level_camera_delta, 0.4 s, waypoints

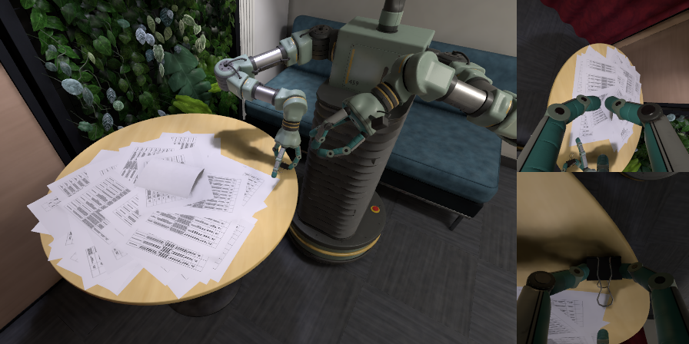R 99 740 798, -11 97 -24, 59 -12 -80, 84, tips 0 -25 146, 22 15 148, -86 49 137. L 141 409 504, -76 61 -23, -57 -79 -24, 63, tips 0 12 147, 10 -6 147, -83 -48 140. Camera 761, 1 70 72, 100 -1 0

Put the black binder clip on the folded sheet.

R435431487500510500485t500513495i488483493m500500500 L500500500t500500501i500499500m500500500
